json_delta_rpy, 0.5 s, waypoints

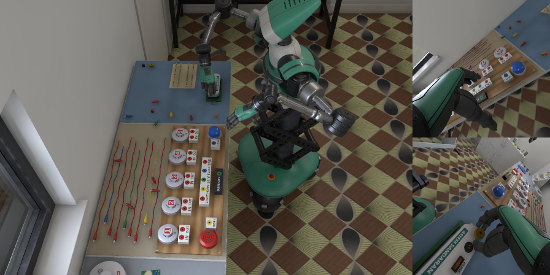R 412 -52 67, 0 -1 -100, 0 100 -1, 29, tips 15 25 124, 24 69 125, 6 69 125, -10 41 65, -22 39 59. L 359 375 245, 0 0 -100, -97 26 0, 96, tips 15 12 123, 21 -106 124, 4 -106 125, -13 -107 122, -28 -104 102. Base. Camera 708 1504 1563, -10 -63 -77, -98 20 -4

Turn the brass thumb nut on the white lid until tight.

{"right": {"position": {"x": -0.6, "y": 1.4, "z": -0.6}, "rotation": {"roll": 0.0, "pitch": 0.0, "yaw": -2.0}, "grip": 0.03, "thumb": {"thumb_x": 3.4, "thumb_y": 28.4, "thumb_z": -9.9}, "index": {"index_x": -1.4, "index_y": -13.9, "index_z": -3.2}, "middle": {"middle_x": -0.8, "middle_y": -14.6, "middle_z": -5.8}, "ring": {"ring_x": 0.0, "ring_y": -0.3, "ring_z": -2.3}, "little": {"little_x": 1.0, "little_y": 0.0, "little_z": -2.8}}, "left": {"position": {"x": -0.1, "y": 0.0, "z": 0.0}}, "base": {"forward": 0.1, "left": 0.0, "turn_left": 0.0}}
